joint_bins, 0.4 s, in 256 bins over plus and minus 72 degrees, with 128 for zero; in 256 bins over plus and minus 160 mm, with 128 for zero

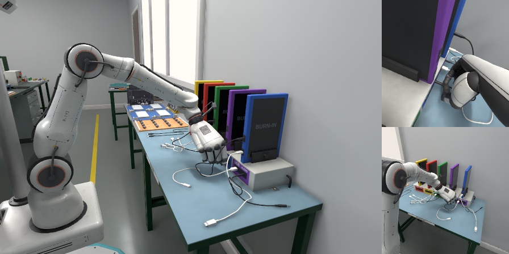R joints -5 16 103 -67 72 111, 656 -101 34, 31 -4 -95, -12 -99 0, 0, tips 21 56 155, 26 74 158, 9 64 89, -14 61 80, -31 60 72. Torso joints 272. Base. Camera 150 -748 452, 47 83 -30, 88 -48 2

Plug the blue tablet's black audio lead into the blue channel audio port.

128 130 126 128 128 127 1 128 128 128 128 128 128 128 128 128 128 128 128 128 128 128 128 128 128 128
